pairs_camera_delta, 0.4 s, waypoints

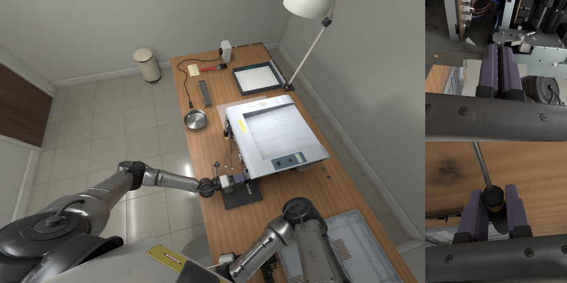R 82 497 587, 26 33 91, -22 -90 39, 23. L 137 175 683, 97 -23 11, 1 -41 -91, 3. Base. Head 24 66. Camera 826, 0 -41 -91

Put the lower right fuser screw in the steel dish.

R: position x=+0 y=+0 z=+0 grip=-5 | L: position x=-43 y=-2 z=-1 rotation rx=+0.0 ry=+0.3 rz=-0.2 grip=+1 | base forward=+0 left=+0 turn_left=+0.0 | head pan=-0.1 tilt=+0.0
